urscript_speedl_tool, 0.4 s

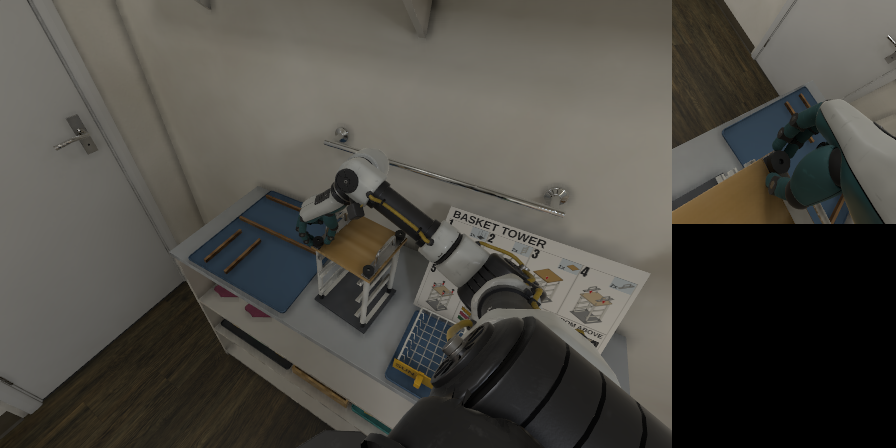R -43 534 516, 1 100 1, -100 1 8, 24, tips 15 27 124, 24 66 125, 6 66 125, -9 40 63, -21 39 57. Base. Head -43 43. Camera 786, 0 68 73, 100 0 0

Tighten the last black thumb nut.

speedl(in_tool([-0.003, 0.002, 0.001, 0.00, 0.00, -0.89]), a=5)
rq_move(242)
set_thumb([0.001, 0.016, -0.004])
set_index([-0.001, -0.005, -0.001])
set_middle([0.000, -0.006, -0.003])
set_ring([0.000, 0.001, -0.006])
set_little([-0.001, -0.001, -0.005])
set_base([0.000, 0.000, 0.000])
set_head([0.00, 0.00])
